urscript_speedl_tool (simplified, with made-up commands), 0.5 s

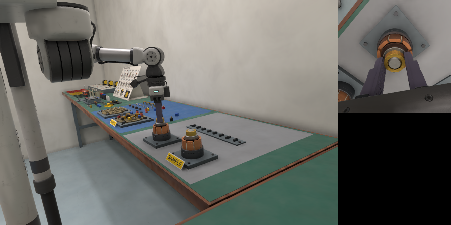R -53 211 830, 0 100 0, 0 0 100, 30. Base. Camera 305, -2 23 97, 100 8 0

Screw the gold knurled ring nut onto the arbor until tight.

speedl(in_tool([0.000, 0.000, 0.000, 0.00, 0.00, -0.07]), a=5)
rq_move(162)
set_base([0.000, 0.000, 0.000])
